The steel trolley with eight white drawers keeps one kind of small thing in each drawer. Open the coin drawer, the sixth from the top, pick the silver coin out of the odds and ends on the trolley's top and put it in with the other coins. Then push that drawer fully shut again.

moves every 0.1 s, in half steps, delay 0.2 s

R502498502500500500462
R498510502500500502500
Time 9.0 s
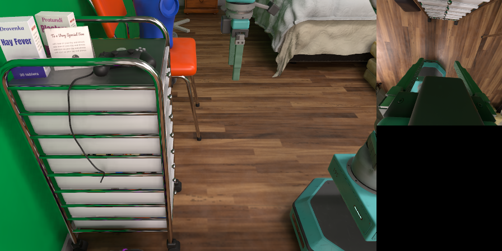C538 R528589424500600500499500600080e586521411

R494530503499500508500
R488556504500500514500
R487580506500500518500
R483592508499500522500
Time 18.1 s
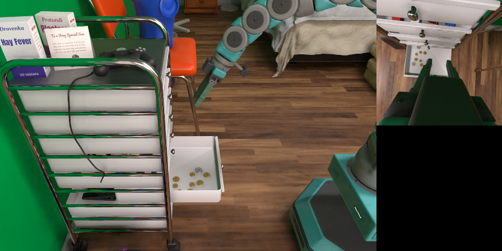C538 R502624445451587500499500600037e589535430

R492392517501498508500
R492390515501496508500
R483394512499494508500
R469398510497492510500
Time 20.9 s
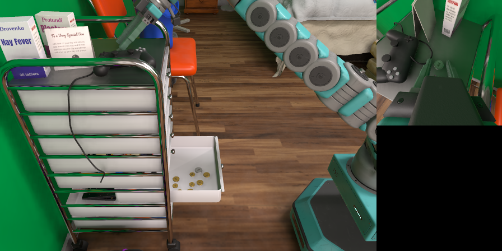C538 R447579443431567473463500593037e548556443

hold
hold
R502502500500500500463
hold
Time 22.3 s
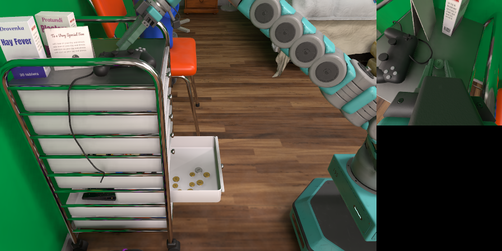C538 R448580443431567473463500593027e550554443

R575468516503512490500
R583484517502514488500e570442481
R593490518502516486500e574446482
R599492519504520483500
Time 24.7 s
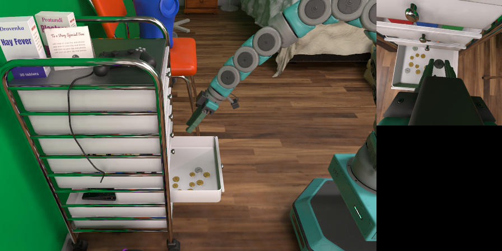C538 R496656441446584499498500600027e577553437

R501586494
R502582498
R502570500
R502556500
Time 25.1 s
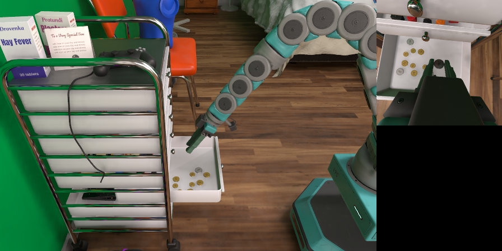C538 R497677439447585499499500600027e568567439

R502544500
R500534500
R500520500
hold
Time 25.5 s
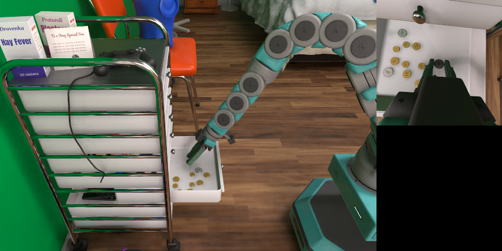C538 R497690439447585499499500600027e563577443

R502500500
hold
R500500500500500500513
hold
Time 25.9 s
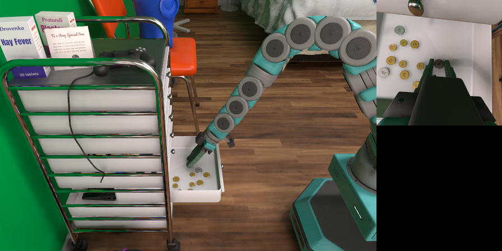C538 R497693439446584499499500600027e562580443

hold
hold
hold
hold
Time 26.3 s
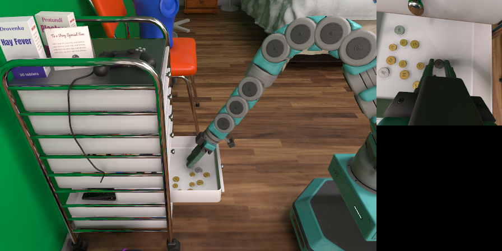C538 R497693439446584499499500600027e562580443

hold
R504488499500502498500
R508472499
R514452496501500496500
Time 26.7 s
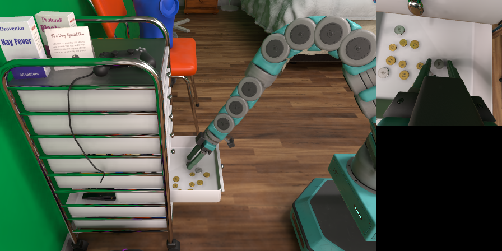C538 R497694439447585499499500600040e562580443

R520432495501500494500
R533426494499500494500
R553432489499500492500
R570450483501500492500
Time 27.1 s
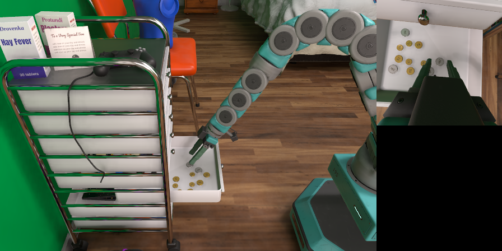C538 R500684438449586500500499600040e566570438

R584476477499500494500
R592494476499500494500
R590500478499500494500
R576514478499500494500
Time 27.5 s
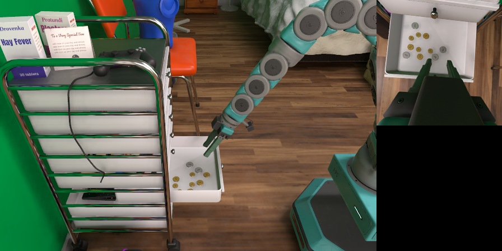C538 R512674435453588501500499600040e578559433

R554534483499500494500
R527548492
R506554497
R498550498
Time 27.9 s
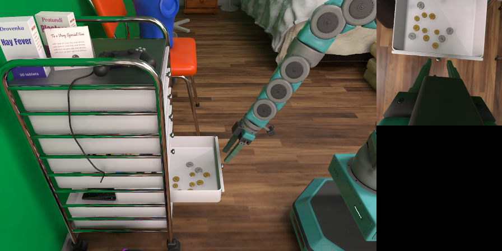C538 R530677430456590501500499600040e585558431

R494538499
R498522498
hold
R502500500
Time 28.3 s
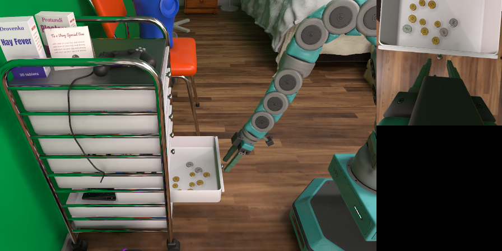C538 R530688430456590501500499600040e578566434

hold
hold
R492498501
R480498501
R470498500498498500500
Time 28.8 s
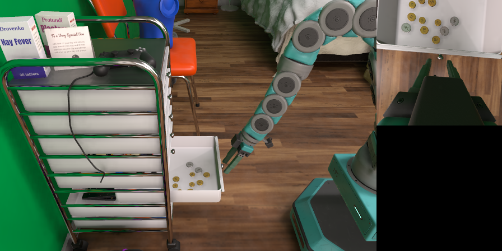C538 R530689430456590501500499600040e577567434

R464498501498498502500
R454498502501500504500
R442498502501500508500
R429498499499500510500
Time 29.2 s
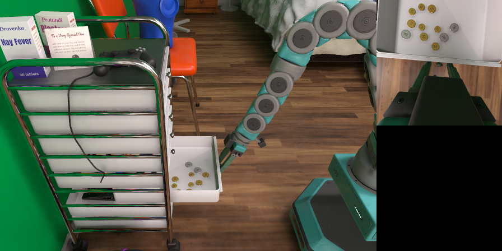C538 R523689430456590499499500600040e574568434

R419496500499500510500
R415498501499500510500
R417498501500500512500
R419496500502500512500
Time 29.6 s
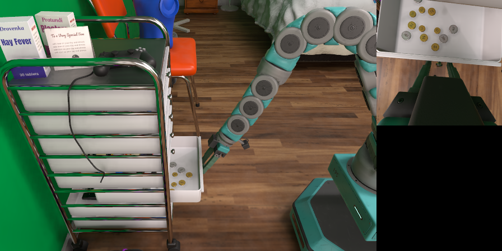C538 R507689430451587499499501600040e567571434

R427498499501500510500
R437498500499500508500
R456498500499500506500
R470498500501500506500
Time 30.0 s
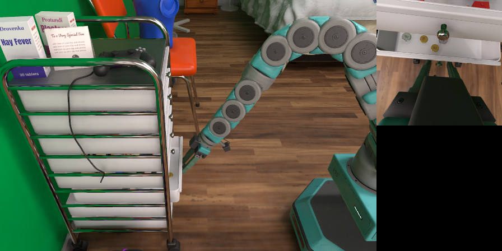C538 R489689430445583500499500600040e558576433

R480498499
R488498500
R492498501
R496498501
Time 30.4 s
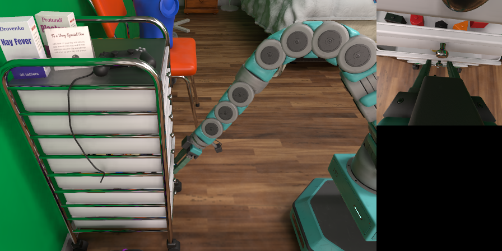C538 R483689430443582500499500600040e554579432

R498498498
R498498498
R498500500
R496498501
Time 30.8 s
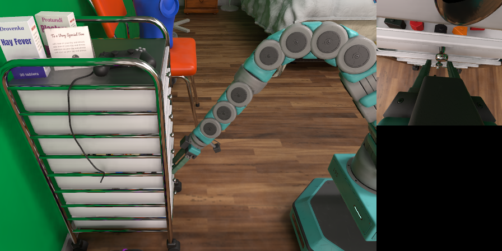C538 R482689430443582500499500600040e554579432

hold
R496498501
hold
hold
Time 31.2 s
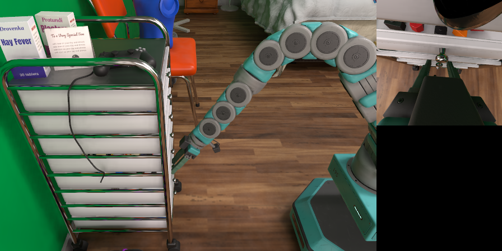C538 R481689430443582499499500600040e553579432

R496496501
hold
hold
hold
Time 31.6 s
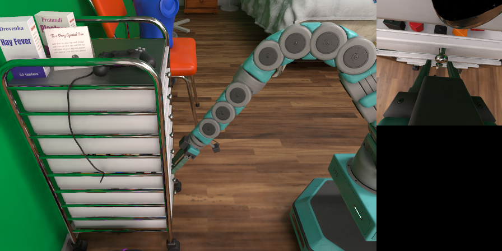C538 R481689430443582499499500600040e553580432

R500496500500500500540
R512486500
R530476500
R555462501
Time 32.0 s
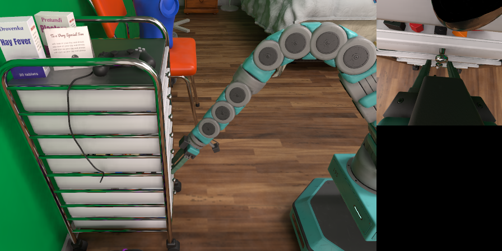C538 R481689430443582499499500600040e553579432

R569452501
R573446501
R571452501
R555462501
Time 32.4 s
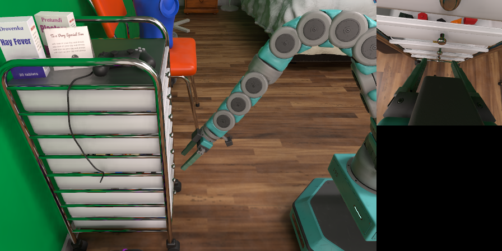C538 R494680430443582500500500600069e563571432

R536476499
R516486502
R506496501
hold
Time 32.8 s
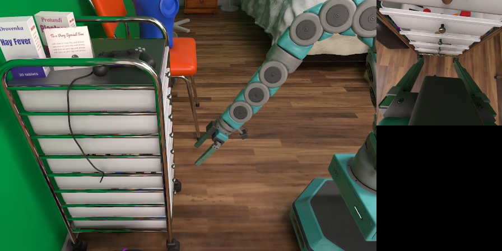C538 R504673430443582500500500600080e574563433

R502498500
R502498500
hold
hold
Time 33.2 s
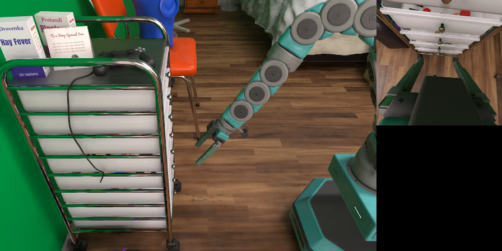C538 R504673430443582500499500600080e574562433

hold
hold
hold
hold
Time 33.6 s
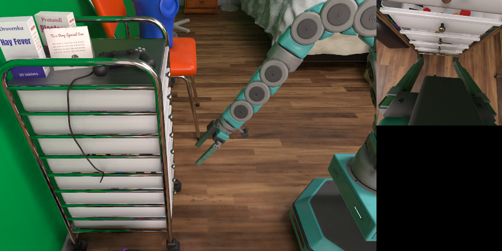C538 R504673430443582500499500600080e574562433

done
